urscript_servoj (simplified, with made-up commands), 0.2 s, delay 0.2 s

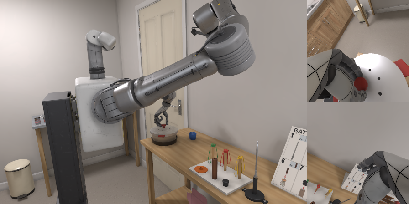R joints 102 68 -55 99 -94 97 -127, 569 -178 571, 0 0 -100, 100 0 0, 104, tips 9 -10 133, 25 112 135, 7 113 135, -11 113 131. L joints 50 74 -61 107 88 -101 -162, 532 459 135, 21 -10 -97, 88 -42 23, 32, tips 14 -25 134, 26 -73 135, 7 -74 136, -11 -46 60. Torso joints 831. Base. Camera -21 -924 643, 32 92 -22, 94 -34 -5
right: servoj([1.7784, 1.1886, -0.9559, 1.7263, -1.6435, 1.6898, -2.2090])
right: rq_move(0)
right: set_thumb([0.009, -0.010, 0.133])
right: set_index([0.025, 0.112, 0.135])
right: set_middle([0.007, 0.113, 0.135])
right: set_ring([-0.011, 0.113, 0.131])
left: servoj([0.8799, 1.2977, -1.0642, 1.8739, 1.5444, -1.7667, -2.8286])
left: rq_move(177)
left: set_thumb([0.014, -0.025, 0.134])
left: set_index([0.026, -0.073, 0.135])
left: set_middle([0.007, -0.074, 0.136])
left: set_ring([-0.011, -0.046, 0.060])
set_torso([0.831])
set_base([0.000, 0.000, 0.0000])

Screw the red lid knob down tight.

left: servoj([0.8467, 1.2947, -0.9693, 1.7619, 1.7563, -1.6793, -2.2443])
left: rq_move(147)
left: set_thumb([0.013, -0.020, 0.134])
left: set_index([0.026, -0.079, 0.135])
left: set_middle([0.007, -0.081, 0.136])
left: set_ring([-0.011, -0.044, 0.065])
set_base([0.000, 0.000, -0.0003])
